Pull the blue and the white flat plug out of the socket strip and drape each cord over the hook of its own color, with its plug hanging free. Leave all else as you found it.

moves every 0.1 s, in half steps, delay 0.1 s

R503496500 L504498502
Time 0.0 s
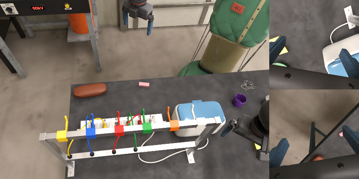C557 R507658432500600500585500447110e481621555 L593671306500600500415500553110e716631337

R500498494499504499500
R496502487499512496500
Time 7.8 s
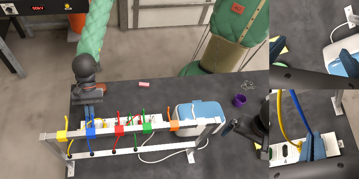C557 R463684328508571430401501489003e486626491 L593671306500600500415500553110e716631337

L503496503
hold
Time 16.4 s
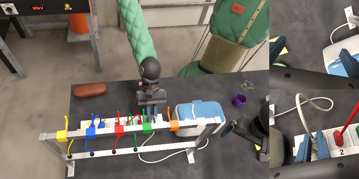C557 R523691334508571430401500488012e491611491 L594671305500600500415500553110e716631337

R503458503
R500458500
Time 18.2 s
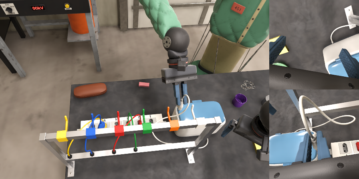C557 R549656336516569429402500478012e497595493 L594671306500600500415500553110e716631337

R538420467496488498500
R498442466
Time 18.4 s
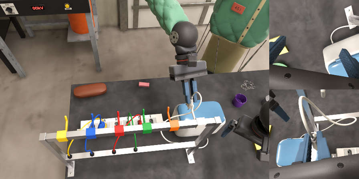C557 R553647332520568429404500474012e498595490 L594671305500600500415500553110e716631337

R461466468497498500500e498528472
R440488465493502498500e494536476
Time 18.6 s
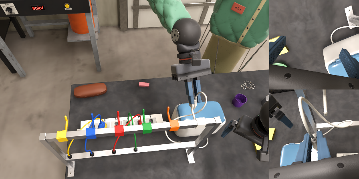C557 R549643328520567429404500473012e498597488 L594671305500600500415500553110e716631337

R438506463490506498500e492540474
R460532460486508497500e497536467 L500496503
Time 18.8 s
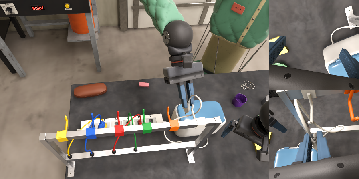C557 R542644324520565426403500474012e497600487 L594671305500600500415500553110e716631337

R483550461485510498500
R504556469487510498500
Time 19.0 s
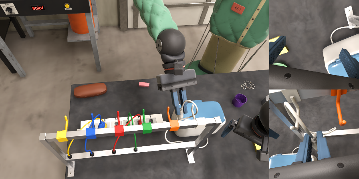C557 R540650319518560422403500478012e497601484 L594671305500600500415500553110e716631337

R515556481493506498500
R519548491
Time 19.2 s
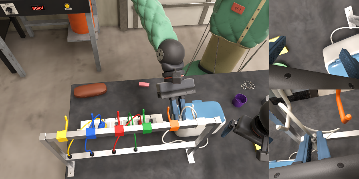C557 R541656316516558420402500480012e499601481 L594671305500600500415500553110e716631337

R516540496
R508522500
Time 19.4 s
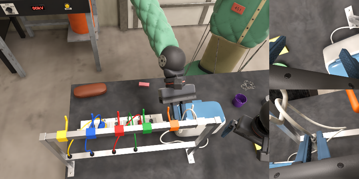C557 R543661316516558420402500480012e499602480 L594671305500600500415500553110e716631337

hold
hold
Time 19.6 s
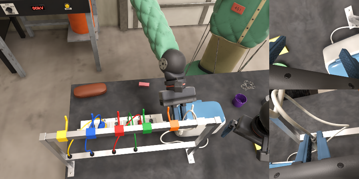C557 R543662316516558420402500480012e499602479 L594671305500600500415500553110e716631337

R503498503
hold
hold
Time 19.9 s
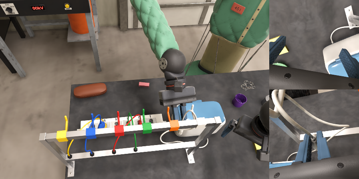C557 R543662316516558420402500480012e499602479 L594671306500600500415500553110e716631337

hold
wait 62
R501496504500502500534
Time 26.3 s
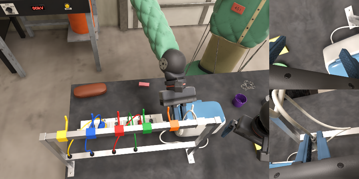C557 R543662315516558420402500480012e499602479 L594671305500600500415500553110e716631337

hold
hold
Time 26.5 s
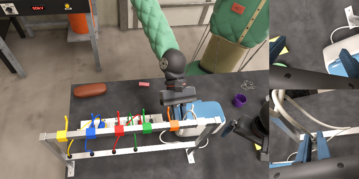C557 R543662316516558420402500481018e499602479 L594671305500600500415500553110e716631337

hold
hold
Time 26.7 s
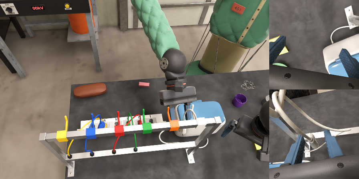C557 R543662316516558420402500481046e499602479 L594671305500600500415500553110e716631337

hold
R501496504
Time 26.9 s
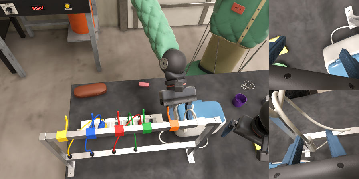C557 R543662316516558420402500481046e499602479 L594671305500600500415500553110e716631337

R501494507
R498490513
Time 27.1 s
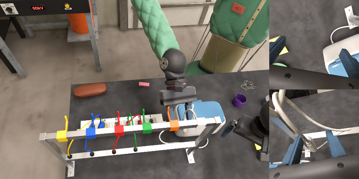C557 R543662316516558420402500481046e499602480 L594671305500600500415500553110e716631337

R496482525
R496470542499500501500e491498522
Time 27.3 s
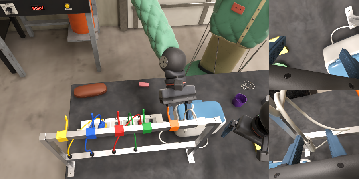C557 R543660318516558420402500481046e498601482 L594671305500600500415500553110e716631337

R492458559e484492542
R489448573e481492556
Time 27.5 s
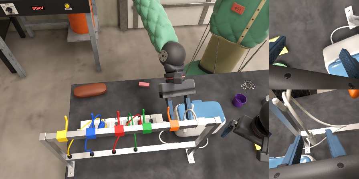C557 R542656324515557419402499481046e497598488 L594671305500600500415500553110e716631337

R487444580e478496564
R487446577500500500524e480502560
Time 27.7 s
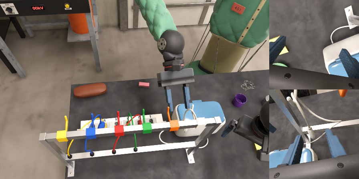C557 R540650332515557419402499481046e495596497 L594671306500600500415500553110e716631337

R489454562e483504549
R494468544e488508528
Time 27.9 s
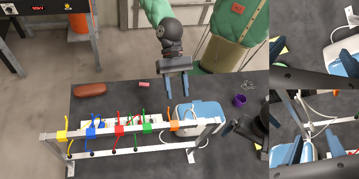C557 R539645339515557419402499481057e493595504 L594671306500600500415500553110e716631337

R498482521e494510505
Re497510491
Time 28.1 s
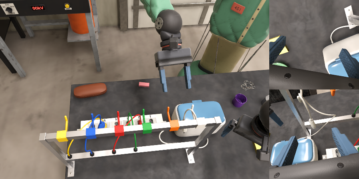C557 R538643342515557419402499481070e492595507 L594671306500600500415500553110e716631337

hold
hold
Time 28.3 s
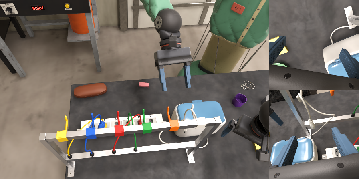C557 R538644342515557419402499481070e492595507 L593671305500600500415500553110e716631337

hold
R503496503
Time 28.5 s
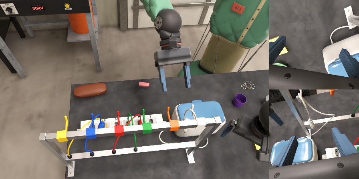C557 R538644342515557419402499481070e492595507 L593671306500600500415500553110e716631337

R503498503
hold
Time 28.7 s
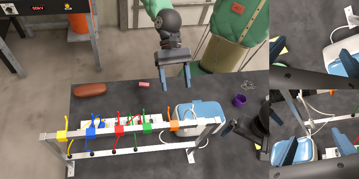C557 R538643342515557419402499481070e492595507 L594671306500600500415500553110e716631337

hold
hold
hold
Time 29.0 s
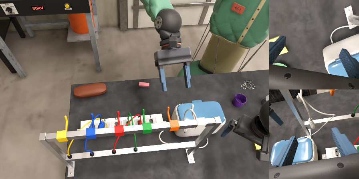C557 R538644342515557419402499481070e492595507 L594671306500600500415500553110e716631337

hold
hold
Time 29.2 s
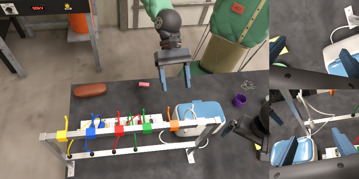C557 R538644342515557419402499481070e492595507 L594671306500600500415500553110e716631337

hold
hold
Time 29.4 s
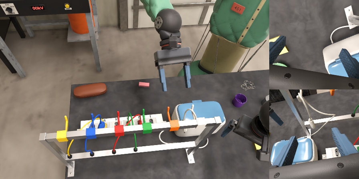C557 R538644342515557419402499481070e492595507 L594671306500600500415500553110e716631337

hold
hold
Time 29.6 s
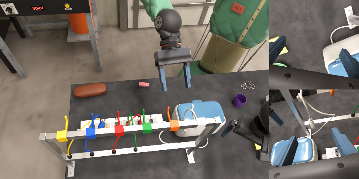C557 R538644342515557419402499481070e492595507 L594671306500600500415500553110e716631337

hold
hold
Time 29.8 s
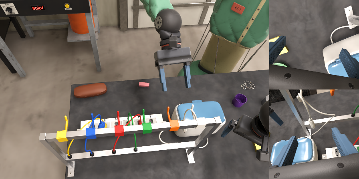C557 R538644342515557419402499481070e492595507 L594671306500600500415500553110e716631337

done
